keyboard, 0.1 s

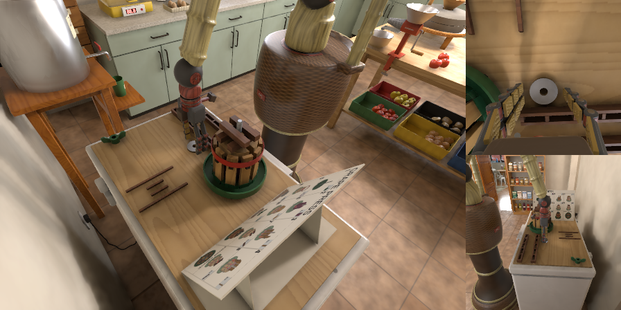R -105 632 645, 0 100 0, -65 0 76, 78. Base. Camera 674, 4 73 68, 100 -6 0

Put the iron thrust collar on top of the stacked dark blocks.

> f2
